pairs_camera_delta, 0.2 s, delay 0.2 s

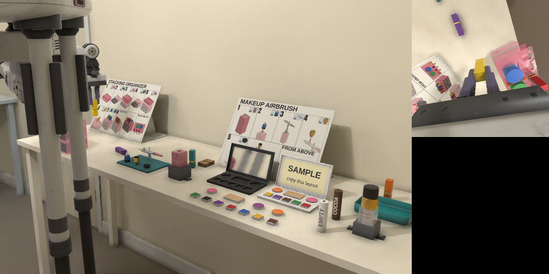R -501 -158 1843, 1 96 27, -81 16 -56, 20. Base. Camera 1364, 1 -96 -27

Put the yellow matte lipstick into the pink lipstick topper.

position x=-90 y=+0 z=-47 rotation rx=+0.0 ry=-11.2 rz=-2.7 grip=-20 | base forward=+0 left=+0 turn_left=+0.0
